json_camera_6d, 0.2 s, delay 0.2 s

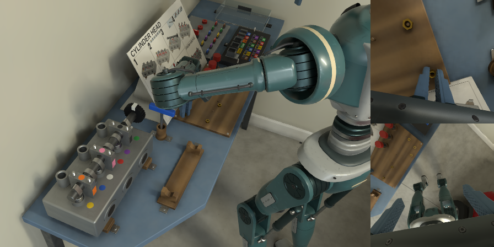R 404 -398 1158, -7 69 72, 88 -29 37, 110. L -1 -39 1333, -7 69 72, -82 36 -43, 12. Base. Camera 942, 7 -69 -72
{"right": {"position": [0.404, -0.398, 1.158], "rotation": [-0.466, -0.659, 0.590, 0.882, -0.290, 0.372], "gripper": 0.110}, "left": {"position": [-0.001, -0.039, 1.333], "rotation": [0.563, 0.623, -0.543, -0.823, 0.365, -0.435], "gripper": 0.012}, "base": [0.000, 0.000, 0.000]}

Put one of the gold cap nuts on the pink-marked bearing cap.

{"right": {"position": [0.404, -0.398, 1.158], "rotation": [-0.466, -0.659, 0.590, 0.881, -0.290, 0.373], "gripper": 0.110}, "left": {"position": [0.000, -0.070, 1.299], "rotation": [0.637, 0.585, -0.502, -0.767, 0.420, -0.485], "gripper": 0.000}, "base": [0.000, 0.000, 0.000]}
